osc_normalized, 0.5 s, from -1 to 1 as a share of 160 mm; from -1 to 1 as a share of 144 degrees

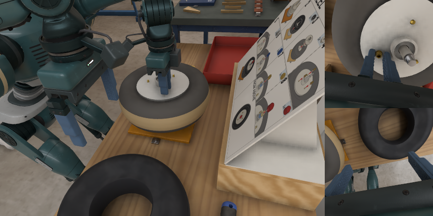R 457 -297 266, 1 -1 -100, 0 -100 1, 110. L 501 -53 156, 0 0 -100, 0 100 0, 17. Base. Camera 685 -541 529, -29 70 -65, 95 30 -10

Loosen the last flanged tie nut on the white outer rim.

[0.000, 0.000, 0.000, 0.000, 0.000, 0.000, -1.00, 0.000, 0.000, 0.000, 0.000, 0.000, 0.000, 1.00, 0.000, 0.000, 0.000]
